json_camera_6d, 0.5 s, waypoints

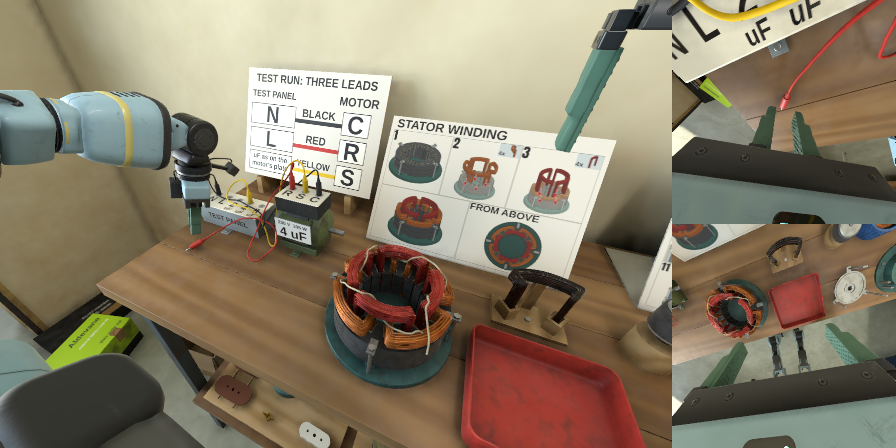R 251 -58 207, 0 81 59, 87 29 -40, 110. L -328 3 629, -22 86 46, 52 50 -70, 24. Base. Camera 435, 0 -81 -59
{"right": {"position": [0.251, -0.058, 0.207], "rotation": [0.497, -0.510, 0.702, 0.868, 0.293, -0.402], "gripper": 0.110}, "left": {"position": [-0.328, 0.003, 0.629], "rotation": [0.828, -0.083, 0.554, 0.515, 0.501, -0.695], "gripper": 0.024}, "base": [0.000, 0.000, 0.000]}

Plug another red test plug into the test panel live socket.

{"right": {"position": [0.251, -0.058, 0.207], "rotation": [0.497, -0.510, 0.702, 0.868, 0.293, -0.402], "gripper": 0.110}, "left": {"position": [-0.334, 0.038, 0.648], "rotation": [0.850, -0.082, 0.521, 0.484, 0.511, -0.710], "gripper": 0.024}, "base": [0.000, 0.000, 0.000]}
